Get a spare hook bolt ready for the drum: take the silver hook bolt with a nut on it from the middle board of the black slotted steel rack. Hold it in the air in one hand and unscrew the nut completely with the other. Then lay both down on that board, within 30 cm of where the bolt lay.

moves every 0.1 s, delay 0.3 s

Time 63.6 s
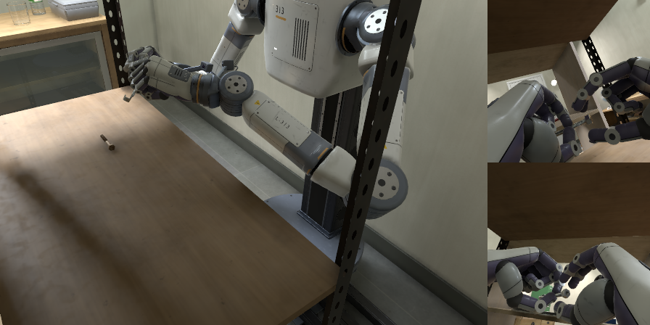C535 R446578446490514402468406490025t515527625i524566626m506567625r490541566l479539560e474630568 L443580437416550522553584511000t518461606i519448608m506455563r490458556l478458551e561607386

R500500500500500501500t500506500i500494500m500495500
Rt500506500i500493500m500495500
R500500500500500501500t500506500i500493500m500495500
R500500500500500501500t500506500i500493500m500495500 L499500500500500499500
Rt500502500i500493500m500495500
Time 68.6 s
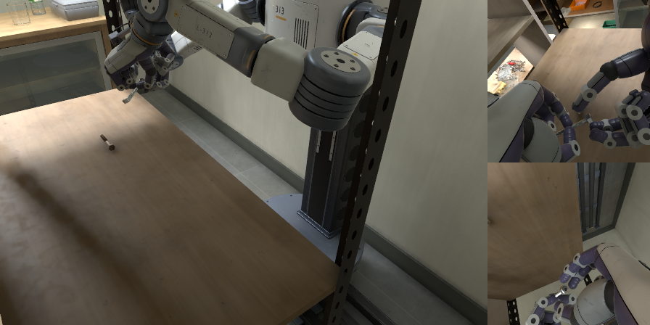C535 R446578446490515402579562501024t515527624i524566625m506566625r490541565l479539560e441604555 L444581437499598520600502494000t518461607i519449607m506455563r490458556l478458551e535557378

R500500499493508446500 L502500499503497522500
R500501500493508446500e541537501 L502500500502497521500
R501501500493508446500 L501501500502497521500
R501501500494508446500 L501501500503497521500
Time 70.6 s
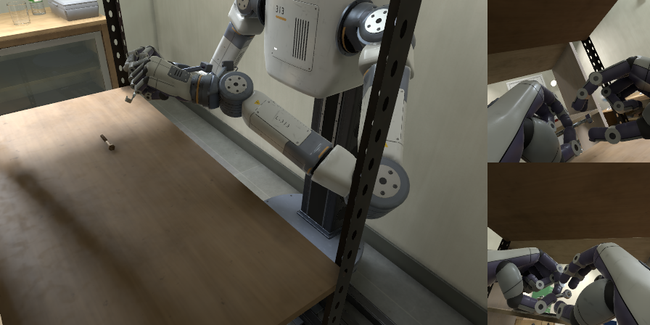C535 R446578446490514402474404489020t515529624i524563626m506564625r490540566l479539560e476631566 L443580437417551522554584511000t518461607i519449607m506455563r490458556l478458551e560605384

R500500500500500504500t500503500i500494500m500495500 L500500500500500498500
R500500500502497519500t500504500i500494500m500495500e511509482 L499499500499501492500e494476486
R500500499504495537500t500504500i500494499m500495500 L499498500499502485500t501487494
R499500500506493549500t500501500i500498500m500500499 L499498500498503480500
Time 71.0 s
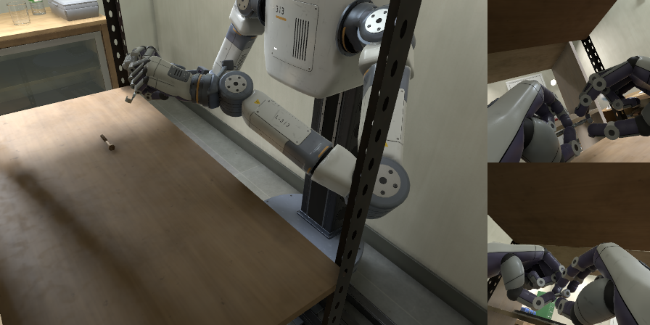C535 R446578446490514402483402488010t515533624i524557626m506559625r490540566l479539560e478633564 L443580437417551522554583511000t518461607i519449607m506455563r490458556l478458551e560604384

R499500500506492552500t500504498i499498499m500498498l500500499 L499499500498503479500
R499500501506492552500t500509497i499497499m500496498r500500497l500500498 L499499500497503479500
R500500500506492553500t500511496i499496498m500495498l501500497 L499499500497503478500
R500500500506492553500r500500497 L499499499497503478500
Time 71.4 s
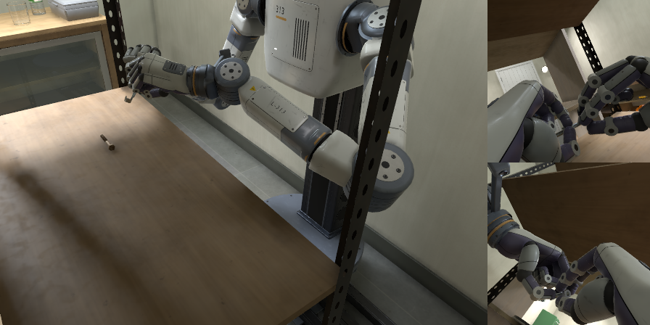C535 R446578446489514402524404484005t515534625i524552626m506556625r490540566l479539560e479634557 L443580437427564523567574509000t518461606i519449607m506455563r490458556l478458551e557592378

R500499500506492553500t500509497r500500497l501501497e457470497 L498499499498503478500
R500499501506492553500m499494498 L498500500498503478500
R500499501506492552500t500510497i499496499r500500497l500500498 L498500500498503478500e481465503
R500499501506492553500t499506498i499498499m500496498r499500497l500500498 L498500500497504478500
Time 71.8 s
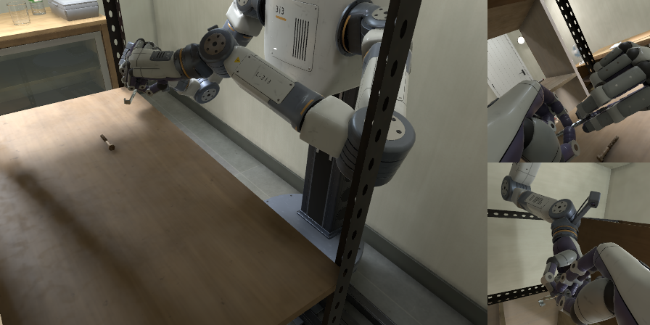C535 R446578446489514402581444483003t516536624i524552625m507556625r490540563l479539557e463626555 L443581437449583523585552503000t518461606i519449607m506455563r490458556l478458551e550574373

R500499501506492552500t499508498i499497499m500496498l500500498e469467497 L498499500497503479500
R500499501507492553500t499509498i499496499m500495498r500501498l500501498 L498500501498503479500
R500499501507493553500t499510497r500501498 L498500500498503478500
R500499501506493552500i499496498m500494497l500501499 L498500500498503478500
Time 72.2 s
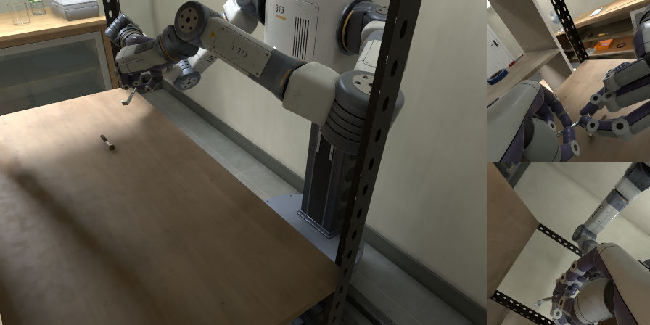C535 R446578446490513401597521493003t516536624i524552625m506556625r490540559l479539553e446610554 L444581437479595522598522497000t518461606i519449607m506455563r490458556l478458551e540558376

R501500501506492552500r500501499l500501499 L499500501497503479500
R501500501506492552500 L499500501497503479500
R501499500506493552500 L498500500497503479500
R500500500506493552500m499493497r499501499l500501500 L498500500498503479500
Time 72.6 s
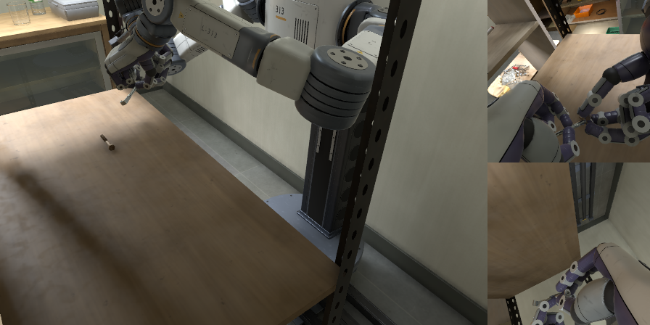C535 R445578446490514402559580505002t516537624i524551625m507556625r490541557l478541552e437598553 L444581437509598520600493493000t517461606i519449607m506455563r490458556l478458551e530552381

R500500500506493550500 L498501500498503480500
R501500500504495534500 L499500501498502487500
L499500500499501494500
R501500500
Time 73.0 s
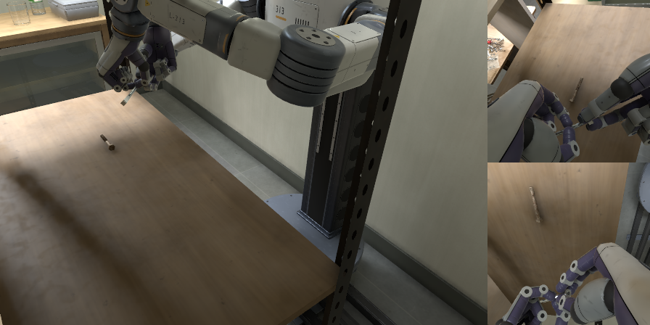C535 R445578446490514402492599515002t516537624i524551624m506556625r490542556l478542551e433590552 L445581437536592516593465490000t518461606i519449607m506455563r490458556l478458551e520547390

Rt498505498i500501500m500494497r500501500
L500500500
Rt499503499m500497498
Rt500501500i500499500m499500500r500499500
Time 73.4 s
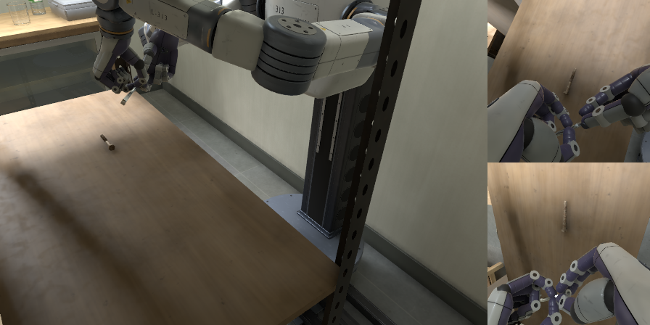C535 R445578446490514402470594517001t516537624i524550624m506556625r489543556l478542551e432589551 L445581437544588514590457489000t518461607i519449607m506455563r490458556l478458551e518547392

Rt500499500i500501500m500502500
R500500500500500499500t500497500i500503500m500504500
Rt500491500i501511501m500509500r500499502l500499501
R500501500500500498500t499490501i501514501m500509500r500497503l500498503
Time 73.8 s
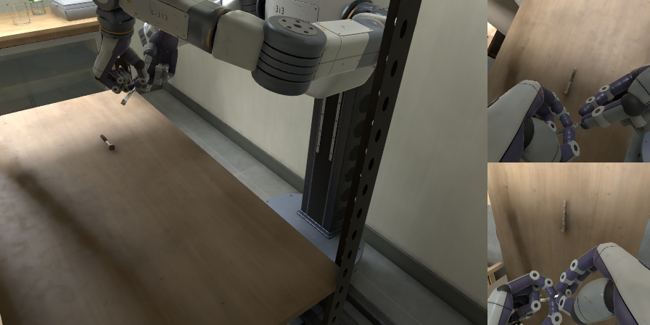C535 R446578446490514402471594517003t516536624i524551625m506557626r490543556l478542551e432589551 L445581437544589514590457489000t518461606i519449608m506455563r490458556l478458551e518547392

R500501500499502490500t499495500i500512500m500505500r500499506l501498505 L500500500500499504500
R500500500497504471500i499505500l501499503 L501499500501498512500
R500499500495507454500r500500503 L501499499502498518500e525505478
R500500500494508446500r500500502l500500502 L502499499503497521500
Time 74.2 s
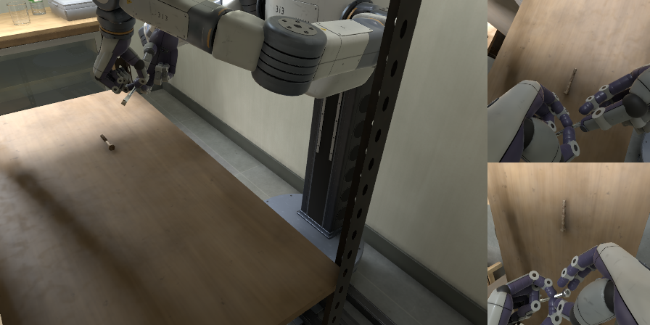C535 R446578446490515402473595517023t515527624i525564625m506566625r490540559l478540553e433589551 L445581437544589514590457489000t518461606i519449608m506455563r490458556l478458551e518547391

R500500500494508445500r500500502 L502499500503497521500
R499500500493508445500r500500502e517529503 L502499500503497522500
R500500500493508446500r500500502l500500502 L502500500502497521500
R500501499494507446500r500500502 L502501499502497521500
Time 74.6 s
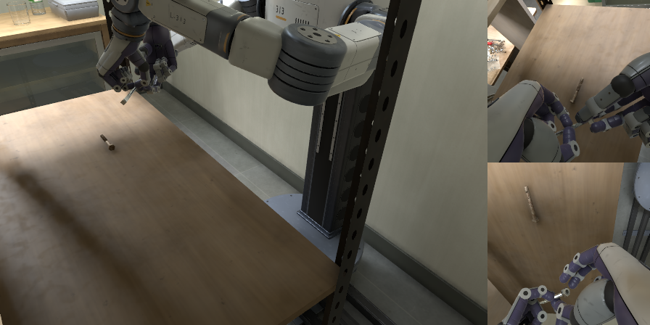C535 R446578446489515402523597512024t515528624i524566625m506567625r490540563l478540556e435594552 L445581437525595517597476491000t518461606i519448608m506455563r490458556l478458551e525548385

R500500500494507446500l501500501 L502500500502497521500
R500500500494508446500 L502500500503497521500
R500501500494508446500l501499501e533537501 L502500500503497521500
R500501499493508446500 L502500500503497521500
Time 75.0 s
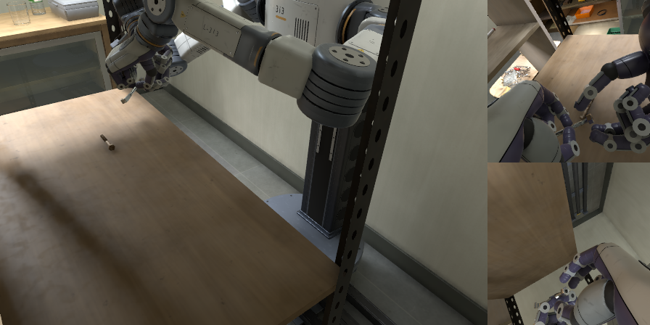C535 R446578446490515402583556500024t515528624i524566625m506567625r490540565l478540559e442605554 L444581437496598520600505495000t518461606i519448608m506455563r490458556l478458551e536554378

R501501499493508445500 L502501500502497522500
R501500500494508445500 L502501500502497522500
R501500500494508446500 L502501500503497521500
R500500500494508446500 L502501500503497521500
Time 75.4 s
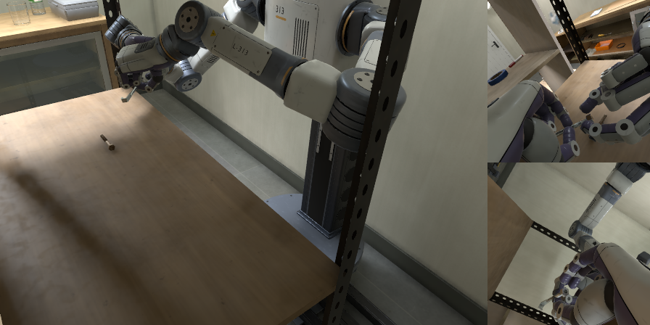C535 R445578446490514402596476487024t515528624i524566625m506567625r490540566l479539560e457622554 L444581437465591523593536500000t518461606i519448608m506455563r490458556l478458551e547565373

R501501500494509446500e547525503 L502502500502497521500
R501500500494509446500 L501501500502497522500
R501500500494509448500 L501501500502497521500
R501499499494507451500 L500501500502497520500
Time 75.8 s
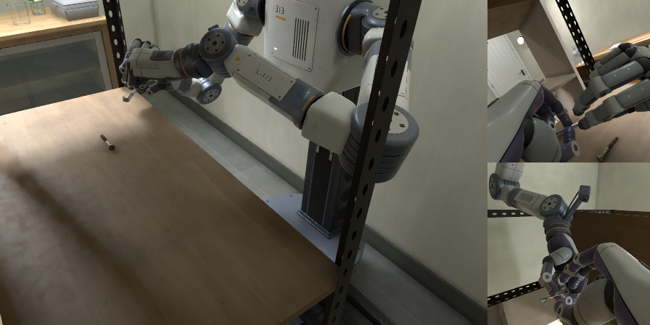C535 R445578446491515402553417483024t515528624i524566625m506567625r490540566l479539560e473632556 L444581437440576523579561505000t518461606i519448608m506455563r490458556l478458551e554580374

R501499500494507457500 L500502500502497517500
R501500501496505471500 L500502500502498512500
hold
hold
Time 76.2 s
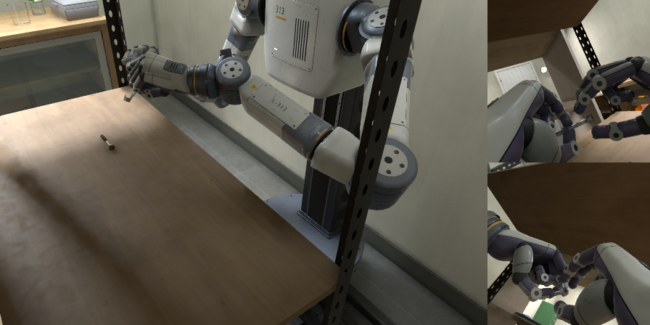C535 R445578446491514401486402487024t515528624i524566625m506567625r490540566l479539560e477632565 L443580437421557523560580509000t518461606i519448608m506455563r490458556l478458551e559598380

R500500499500500500500
hold
R500500500500499503500
R501500500499498510500
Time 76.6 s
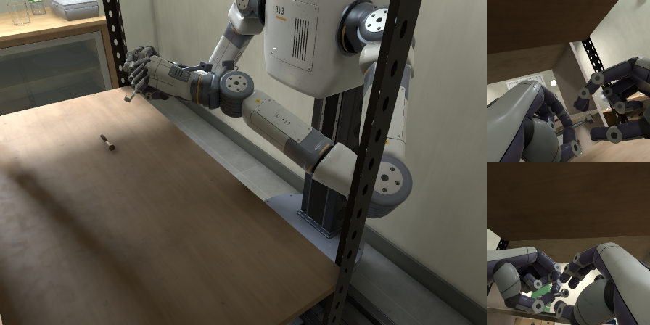C535 R446578446490514401468406490024t515528624i524566625m506567625r490540566l479539560e473629569 L443580437417550522554584511000t518461606i519449608m506455563r490458556l478458551e561603383

R501501501499498515500e543526468
R500503501499497517500
R500502501499497518500
R500502502498497518500
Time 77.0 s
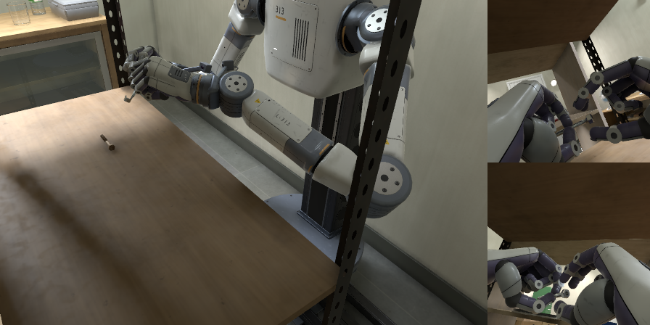C535 R446578446490513401473404490024t515528624i524566625m506567625r490540566l479539560e477632566 L443580437417550522554584511000t518461606i519449608m506455563r490458556l478458551e561603383

R500501502498497515500
R500500501
hold
R500500500500500500500
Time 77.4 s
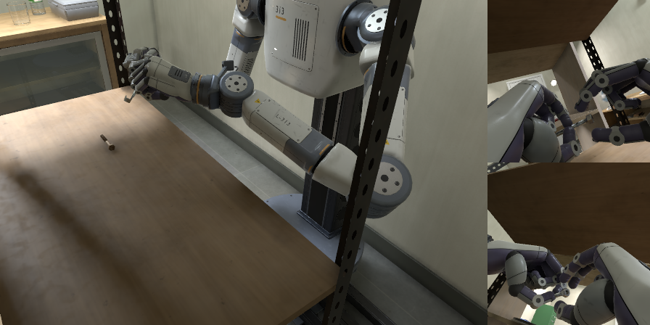C535 R446579446491509401496400491024t515528624i524566625m506567625r490540566l479539560e490638554 L443580437417551522554584511000t518461606i519449608m506455563r490458556l478458551e561603383

R500500500
Rt500503500i500496500m500495500
Ri500495500
R500500500500500501500t500503501i500495500m500495500
Rt500503501i500495500m500495500
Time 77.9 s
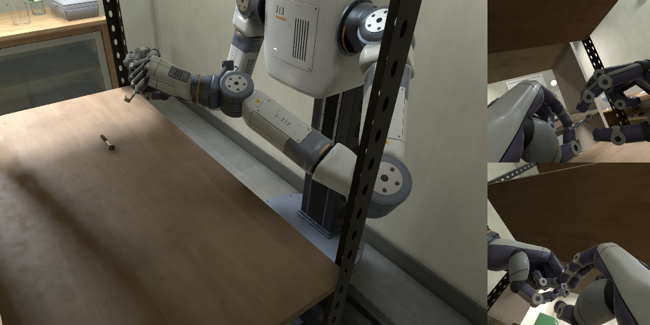C535 R446579447492507401504400492024t515528624i524566625m506567625r490540566l479539560e490639552 L443580437417550522554584511000t518461606i519449608m506455563r490458556l478458551e561603383

R500500500500500501500t500504500i500495500m500495500 L500500500500500499500
R500500500500500501500t500506500i500495500m500494500
R500500500501500503500t500506500i500495500m500494500 L500499500499500499500
R500500500502499517500t500505500i500495500m500500499 L499499500499500493500
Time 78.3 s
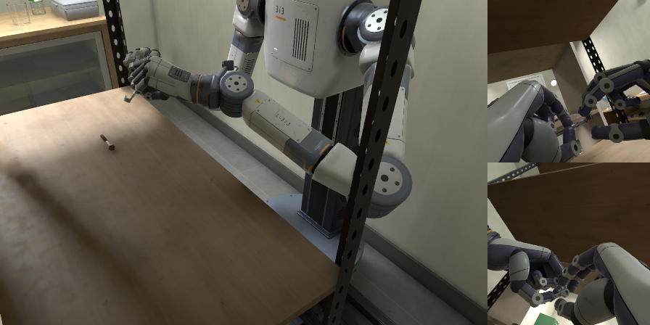C535 R446579447492507401505400492013t515532625i524559625m506559626r490540566l479539560e490639552 L443580437417551522554584511000t518461606i519449608m506455563r490458556l478458551e560603383

R500500499503497533500t500502499i500496500m500498499 L498499500499501486500
R499500500503496544500t500506498i499499499m500495498r500500499l500500499 L498499500499502481500e485448478
R499500500504496546500t501509497i499498498m500492497r500500497l500500497 L499500500498502480500
R500500500504496547500m500494498l501500497 L499499500498501479500
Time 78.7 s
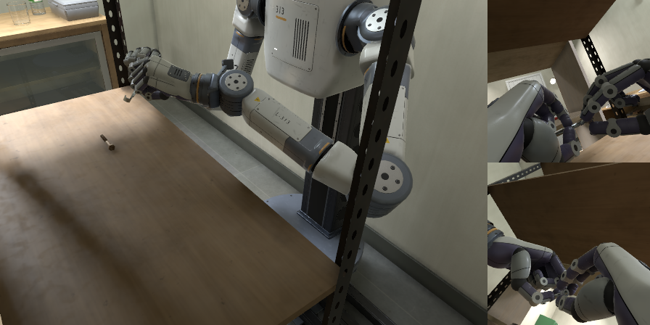C535 R446579447492508401519402491005t515536625i524554626m506557626r490540566l479539560e486638551 L443580437420556522559580510000t518461606i519448608m506455563r490458556l478458551e558596379

R501500500504496546500t501509497r500500497 L499499500498501479500
R500500500504496546500r500500497l501501497e462478500 L498499500498502479500
R500500500504496547500 L499499500498502479500
R500500500504496547500r500500497l500500498 L499499500498502480500
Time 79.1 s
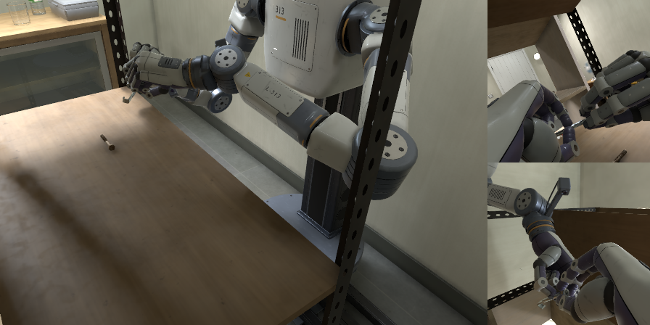C535 R446579447492507401567427489003t515536625i524553625m506555626r490540564l479539557e474633550 L443581437435573522576565508000t518461606i519448608m506455563r490458556l478458551e554581374

R500500501505496546500t500509497i499497499r500500497l500500498 L499499500498501480500
R500499501505496546500e469474502 L498499500498501480500
R500499501504496546500 L498499500499501479500
R501499500504496547500t500510497m499494497r500501498l500501499 L498500500499502479500
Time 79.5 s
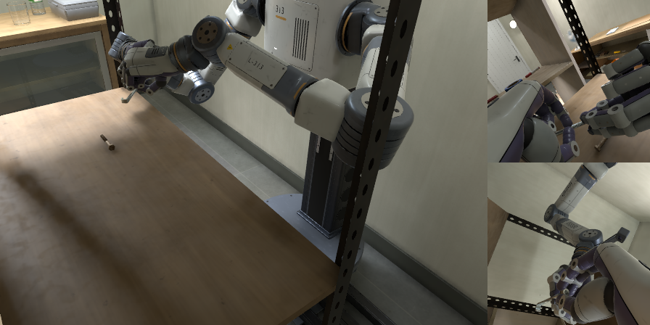C535 R446579446492507401599489492003t516537624i524554625m506555626r490540560l479539554e457622551 L444581437461589522592539504000t517461606i519448608m506455563r490458556l478458551e546564374

R501499500504497547500t500511497i499496499 L498500500498502480500
R501500501504497547500t500512496m500493496l500501499 L498500500498502480500
R500500501504496546500i499495498m500494497r500501499l500501499 L498500501498501480500
R500500501505496546500 L498500500498501480500
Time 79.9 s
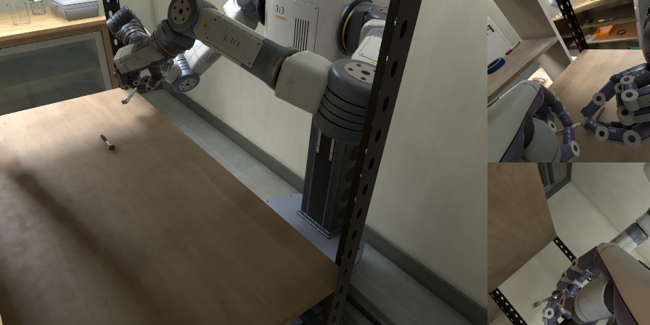C535 R446579446493507401587549497002t516537624i524554625m506554626r490540558l479540552e447612552 L444581437487597521599513502000t517462606i519449608m506455563r490458556l478458551e537555377

R500500500504497546500r499501499l500501499 L498500500498501480500e477482517
R501500500504497546500 L499500500498502480500
R501499501504497544500 L499500500498502481500
R501499503503497531500r500501499 L499500501499501486500
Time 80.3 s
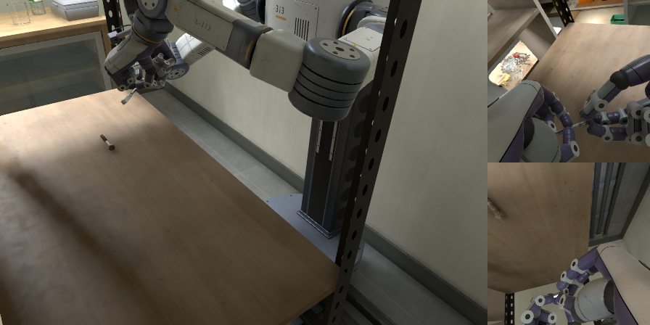C535 R446579447492508401541591504001t516538624i524554625m506554625r490541557l478542551e440603553 L445582437514597518599486500000t517462606i519449608m506455563r490458556l478458551e528549383

R501500504501499514500
hold
R501500502t499506498i499496499m500497499r500501500
hold
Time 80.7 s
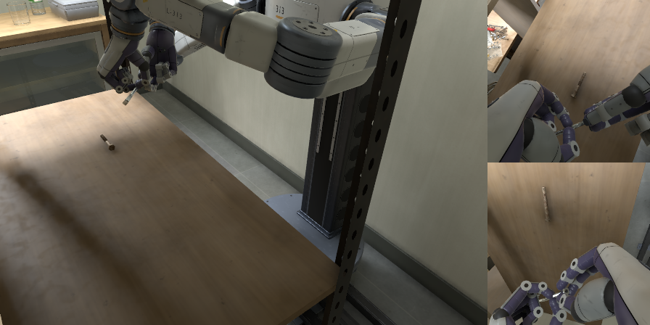C535 R446578447493508401492599508001t516538624i524555625m506554625r490542556l478542551e437598554 L445582437535592516593464498000t517462606i519449608m506455563r490458556l478458551e521546389

hold
L500500500
R500500501
R500500503
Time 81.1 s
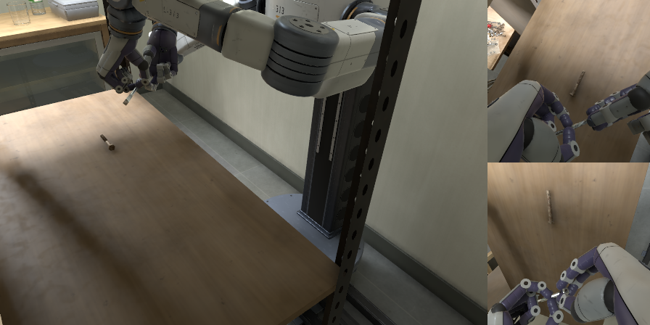C535 R446578448492508401491599508002t516538624i524555625m506554626r490543556l478542551e437598555 L445581437535592516593464499000t517461606i519449608m506455563r490458556l478458551e521546389

R501500504501501498500 L502500498500499501500
R502500504501505495500 L507500495499497502500
R505502499502511490500 L515501488498494503500
R508505491503517484500 L525502480497490505500
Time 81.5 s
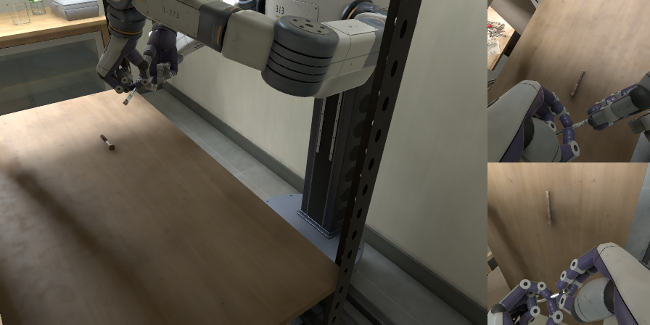C535 R446579449492508401491599508002t515538624i524555625m506554626r490543556l478542551e437598555 L445581437535592516593464499000t517461606i519449608m506455563r490458556l478458551e521546388

R510506484504523478500 L532503474497487507500
R511507480505526475500 L537504471497485508500
R511507478506528474500e500495448 L538504471497485508500
R510507477506528474500e494480458 L538504471496485507500
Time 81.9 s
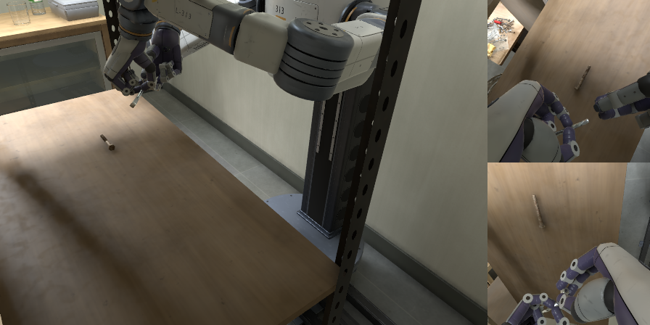C535 R448580448478513403509599512002t515538624i524554625m506554626r490543556l478542551e437599545 L451582432529594517595469509000t517461606i519449608m506455563r490458556l478458551e532546381

R509507477505528474500e490470468 L538504471496485507500
R509507478505528474500e491469473 L536505471496485507500
R509507478505528473500t499508498i498495498m500496498e498478470 L533508469497486507500
R509506477505528473500t499507498e501482471 L526513467497489506500
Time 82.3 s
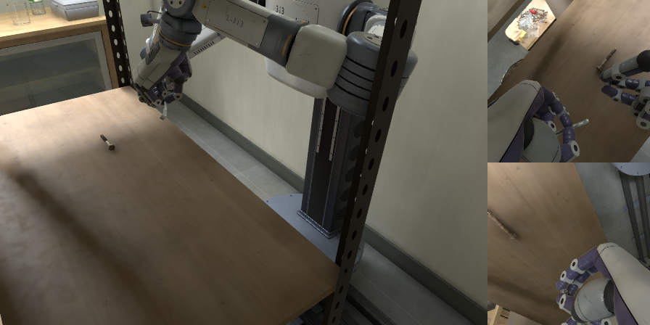C535 R451583440452532418545589509002t515538624i524554625m506554626r490543556l478542551e436593528 L466584421515597517594481529000t517461606i519449608m506455563r490458556l478458551e551548372

R508507476505527473500e505489472 L518517464498492504500
R506507476505528473500t501508498i499497499 L511522462498494502500
R506508476505528473500e510498473 L506524461499495502500
R506508475505527474500e505491480 L505525461499496502500
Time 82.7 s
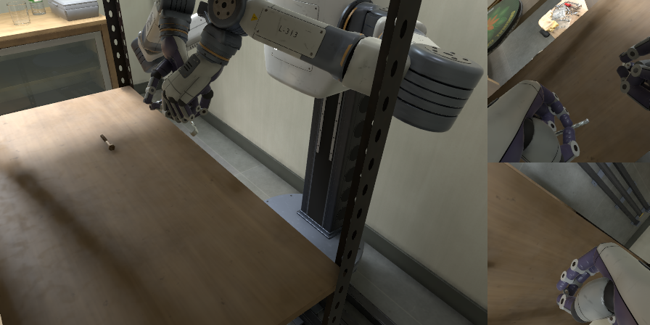C535 R454587432441557442573567492002t515538624i523554625m506554626r490543556l478542551e436586517 L477587408503599514589491546000t517461606i519449608m506455563r490458556l478458551e569551368

R507511471505527475500e500481485 L505525461499496502500
R507514464505527475500e503482482 L506524461498496502500
R507519457504527475500t500509497i499494498m500495498e512494474 L506525461498495502500
R508523451504527475500t500510496m500495497 L506525460499495502500
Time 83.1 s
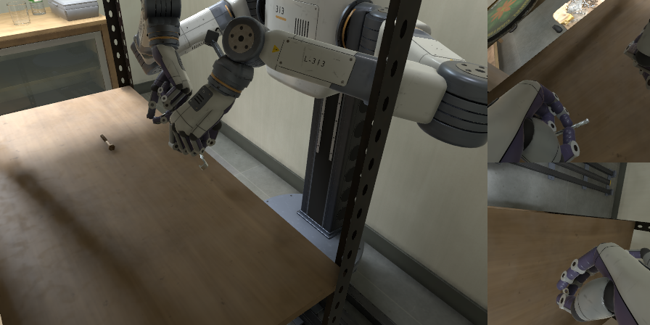C535 R456591423449580468585540465002t516538625i524555626m506554626r490543556l478542551e438582508 L480597393500599513586494551000t517461606i519449608m506455563r490458556l478458551e579556368

R508527448504526475500t500511496 L505525462499496503500
R508527448504526476500m500494497e525504468 L504524467499497503500
R508527454503523478500e519496474 L503523475499497502500e509504501
R506527464502518483500m500495498e512492483 L502522484
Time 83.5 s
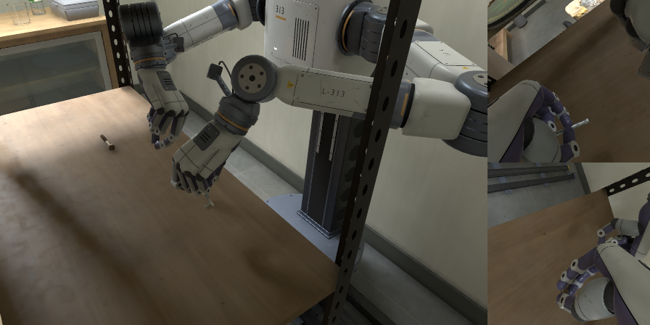C535 R460599407472595490576516437001t516538624i524555626m506554625r490543556l478542551e445581496 L482606378496599511582497557000t517461606i519449608m506455563r490458556l478458551e586560368

R503525477501512489500e506494491 L501519492
R501522488500506495500e500495499 L501516498
R500517496t499508497e497497502 L500511500
R499510499t499507498i499495498m500496498e496496503 L500507501
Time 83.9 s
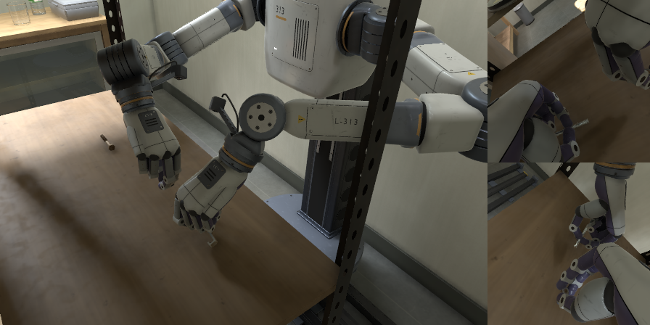C535 R464610391497600500558502418001t516539624i524555626m506554625r490543556l478542551e451579488 L483615369494599510581499559000t517461606i519449608m506455563r490458556l478458551e589562369

R500505500e497497503
R500502500i499496498e498498502 L500501500
Re499500502
Rt500509497
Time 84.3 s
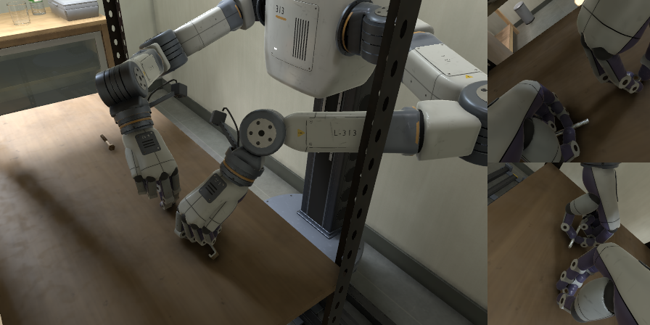C535 R464616389500600500555500416002t515538624i524554625m506554625r490543556l478542551e450577488 L483619369494599510581499559000t517461606i519449608m506455563r490458556l478458551e588563369

Rt500510497i498495499m499495498
Rt500508497i498496499 Lt502489496i503514489
Rt500503499i500498499m500498499 Lt501496499i502506496
Rt500499500i501501499m501501500 Lt500501500i500499500
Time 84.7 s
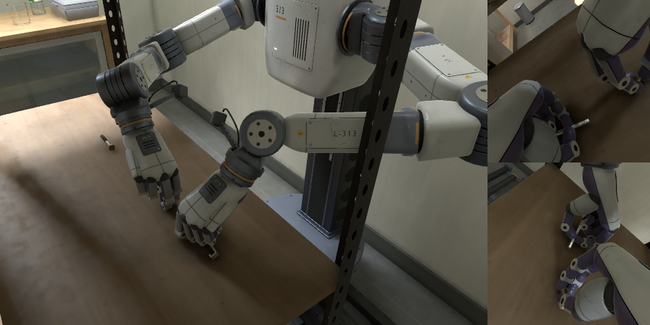C535 R464616389500600500555500416002t515538624i524554625m507555625r490543556l478542551e450577489 L483620369494599510581499559000t517461606i519449608m506455563r490458556l478458551e588563369

Rt500497500i501503500m501503500 Lt500503500i499497500
Rt500495500i500505500m500505500 Lt500505500i497495500
Rt500483500i501515500m500514499r500499502l500499501 Lt499516499i497483499m500501505r500501504l500500502
Rt500468499i500528499m500529498r500498506l501498505 Lt498521504i496475503m500501506l500501503
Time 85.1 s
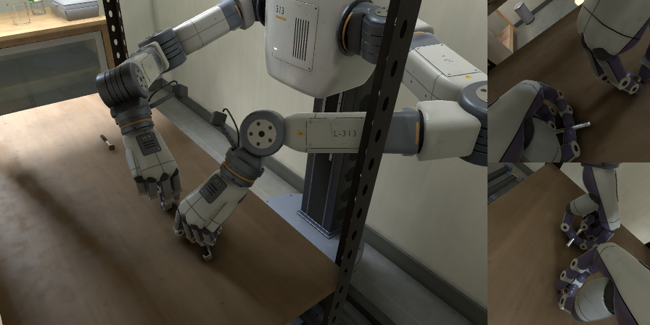C535 R464616389500600500555500416003t515537624i525555625m506555626r490543556l478542551e449577489 L483619368494599510581499559000t517463607i521447608m506455563r490458556l478458551e589563369

Rt500457497i498537498m500530500r500499504l500498504 Lt498519512i496471515m500500506r500503504l501503504
Rt501461495i497523499m500522500r500497504l501499505 Lt498520516i498481516m500500506r500501505l501502505
Rt500482497i499508500m500509500r500498504l501499504 Lt498515512i500487512m500500505l500500503
Rt500505501i500498501m500503500l501499504 Lt499514506i501487505r500499503l500500503
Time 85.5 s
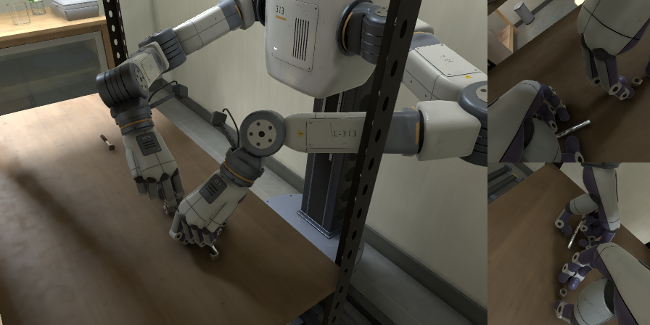C535 R464616389500600500555500416048t515515624i526578625m507578624r490541560l478540554e450577489 L483619369494599510581499559025t516481609i516426611m506456568r490459560l478459554e589563369

Rt499511503r500500502l500500502 Lt499515502i500493501r500500502
Rt500511503m500500501r500500502l500500501 Lt499515500i499498500m500500501r500500502
Rr500501501 Lt502517499l501500501
Rr500501501 Lt501519499i500501500
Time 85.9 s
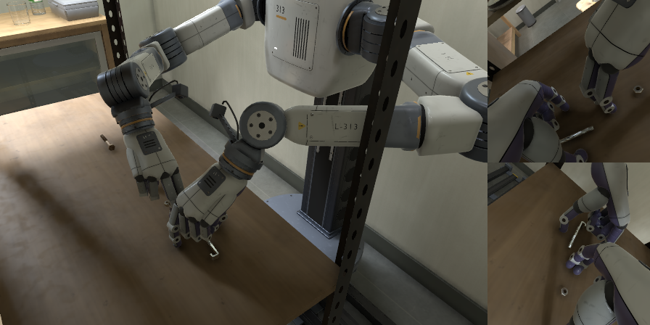C535 R464616390500600499555500416087t515491622i524593625m507592625r490539564l479539558e450577489 L482616368493599509581500559039t515487624i516410625m506456573r490460564l478460558e588562368

Rt500501500 Lt501520499l500500501
Lt501520498
Lt501520498
Re499496500 Lt500515498
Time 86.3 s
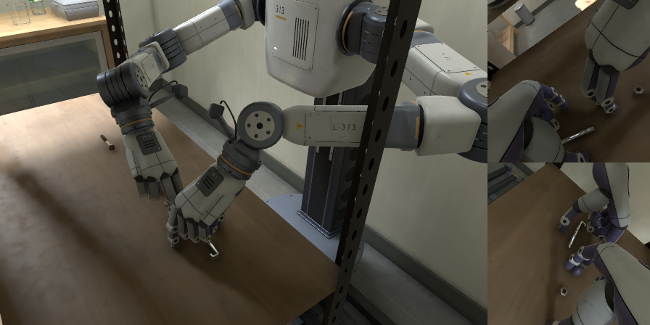C535 R464616390500600499555499416076t515501624i524592625m506592625r490540565l479539559e449577489 L482616368494599510581499559041t516488624i515408626m506456574r490460566l479461559e588562368

R499500498 L502513500t501504499
R499498498e497492501 L502511500t499500500i500503500
R499496499e496490501 L502507500t498486503i500510501m500500499r500500499l501500499
R499493499e496488501 L502503500t499476503i501518501m500500497r500500497l501500497
